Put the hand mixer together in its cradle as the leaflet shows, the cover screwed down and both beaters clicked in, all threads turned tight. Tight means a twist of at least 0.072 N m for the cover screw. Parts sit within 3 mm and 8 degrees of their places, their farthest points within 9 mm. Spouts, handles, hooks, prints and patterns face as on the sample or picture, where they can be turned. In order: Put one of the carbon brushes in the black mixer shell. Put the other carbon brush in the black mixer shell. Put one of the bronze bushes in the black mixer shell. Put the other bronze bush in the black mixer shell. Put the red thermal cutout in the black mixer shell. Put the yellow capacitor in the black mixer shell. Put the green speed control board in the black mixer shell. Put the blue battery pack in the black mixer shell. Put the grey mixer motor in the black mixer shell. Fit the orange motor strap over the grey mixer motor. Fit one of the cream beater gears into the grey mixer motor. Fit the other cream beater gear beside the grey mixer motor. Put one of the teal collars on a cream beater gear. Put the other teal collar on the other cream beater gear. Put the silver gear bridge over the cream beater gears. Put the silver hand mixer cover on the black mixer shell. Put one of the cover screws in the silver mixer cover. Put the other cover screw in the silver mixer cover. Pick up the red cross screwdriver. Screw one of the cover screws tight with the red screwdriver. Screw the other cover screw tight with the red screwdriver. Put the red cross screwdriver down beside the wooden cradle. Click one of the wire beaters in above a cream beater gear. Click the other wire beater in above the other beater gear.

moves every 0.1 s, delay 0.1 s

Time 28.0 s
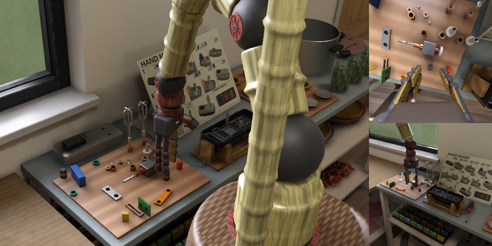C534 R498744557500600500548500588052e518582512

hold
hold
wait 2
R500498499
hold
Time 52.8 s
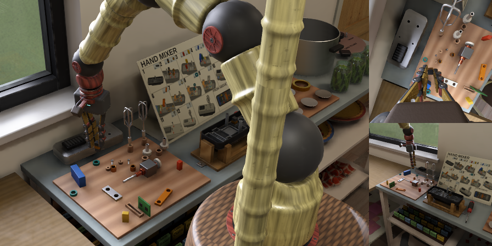C534 R449731567503599510593501464015e494586503

R550490516500505500500
R550491516500505499500
R550491516500505499500
R549491516500506499500
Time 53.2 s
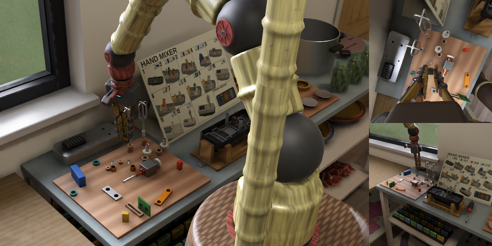C534 R470728574504599509590501457015e506581507

R549492516500506499500
R549492516500505499500
R549493516500505499500
R549493516500506499500
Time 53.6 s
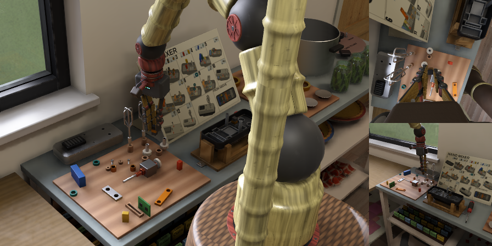C534 R492725583505600509586500450015e518578511

R549494516500506500500
R549494516501505500500
R550494516501505499500
R549495515500506499500
